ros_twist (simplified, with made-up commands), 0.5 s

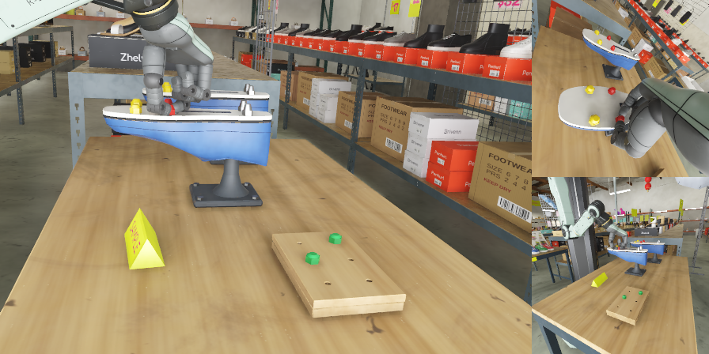R 212 396 154, 0 -1 -100, -47 88 -1, 2, tips 22 40 127, 25 70 130, 8 52 84, -13 49 75. Base. Camera 932 64 297, -77 56 -29, 57 82 6

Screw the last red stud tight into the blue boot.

twist: {linear: {x: 0.002, y: -0.003, z: 0.000}, angular: {x: 0.01, y: 0.00, z: -0.47}}
gripper: {position: 0.000}
thumb: {thumb_x: 0.000, thumb_y: 0.000, thumb_z: 0.000}
index: {index_x: 0.000, index_y: -0.002, index_z: 0.000}
middle: {middle_x: 0.000, middle_y: 0.001, middle_z: -0.011}
ring: {ring_x: 0.000, ring_y: 0.003, ring_z: -0.008}
cmd_vel: {linear: {x: 0.000, y: 0.000}, angular: {z: 0.000}}
